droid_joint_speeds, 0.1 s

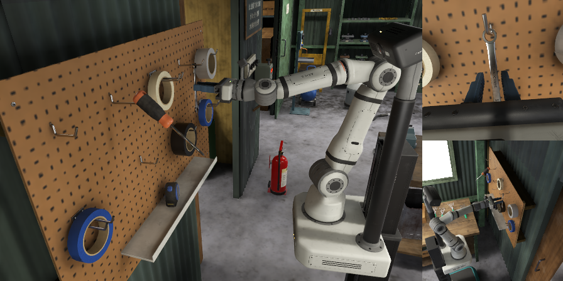R joints -17 -23 124 -122 25 -53, 523 54 344, 100 -8 4, -8 -100 -5, 28. Torso joints 606. Camera 267 1041 641, 20 -87 -44, -98 -20 -4

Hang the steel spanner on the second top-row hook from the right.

[0.00, 0.02, -0.01, -0.01, 0.00, 0.01, 0.69, 0.000]
